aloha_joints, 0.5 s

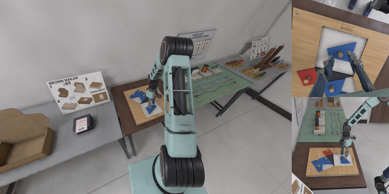R joints 16 46 8 99 -11 35 -40, 533 -87 65, 0 0 -100, -62 78 -1, 45. Torso joints 383. Base. Camera -2 114 752, 67 -18 -72, -26 -96 0
[0.278, 0.811, 0.142, 1.735, -0.185, 0.603, -0.697, 0.32, 0.383, 0.000, 0.000, 0.000]

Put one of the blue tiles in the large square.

[0.269, 0.870, 0.130, 1.727, -0.194, 0.552, -0.688, 0.32, 0.383, 0.000, 0.000, 0.000]
